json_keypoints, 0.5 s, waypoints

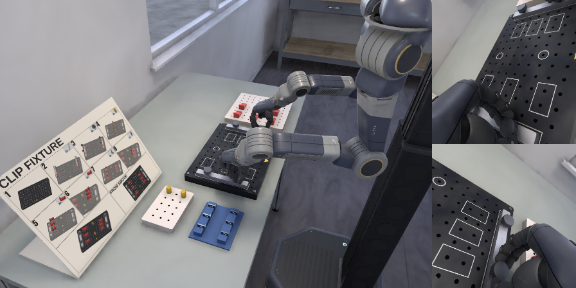R 386 -65 35, -1 1 -100, 98 -20 -1, 18, tips 15 31 124, 23 64 125, 6 63 125, -10 43 56, -22 42 51. L 390 236 34, 1 1 -100, -75 66 0, 18, tips 15 -29 124, 24 -62 125, 6 -61 125, -10 -43 56, -22 -42 51. Base. Camera 196 962 709, 28 -76 -59, -94 -35 1
{"right": {"points": [386.6, -66.0, 154.8, 366.9, -61.5, 35.0, 404.2, -69.0, 34.6], "thumb": [14.9, 30.5, 124.0], "index": [23.5, 64.2, 125.4], "middle": [5.7, 63.0, 124.8], "ring": [-9.8, 43.4, 55.6], "little": [-22.0, 41.7, 50.6]}, "left": {"points": [389.4, 235.0, 154.1, 375.6, 248.4, 34.1, 404.5, 223.2, 34.1], "thumb": [15.3, -28.5, 124.1], "index": [24.3, -62.2, 125.5], "middle": [5.8, -61.5, 124.5], "ring": [-9.8, -42.8, 55.7], "little": [-22.1, -41.7, 50.9]}, "base": [0.0, 0.0, 0.000]}

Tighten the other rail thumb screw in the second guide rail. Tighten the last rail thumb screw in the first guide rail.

{"right": {"points": [387.1, -63.6, 155.2, 380.7, -53.9, 35.2, 392.8, -73.6, 35.2], "thumb": [16.1, 36.6, 122.0], "index": [22.5, 60.3, 124.4], "middle": [5.7, 60.0, 123.7], "ring": [-9.9, 43.6, 55.5], "little": [-21.7, 41.7, 50.6]}, "left": {"points": [390.4, 237.3, 154.1, 390.0, 248.5, 34.1, 390.9, 225.3, 34.2], "thumb": [14.5, -33.8, 123.3], "index": [23.6, -59.7, 124.4], "middle": [6.0, -60.9, 124.6], "ring": [-10.0, -42.2, 55.8], "little": [-21.7, -41.7, 51.0]}, "base": [0.1, 0.0, 0.000]}
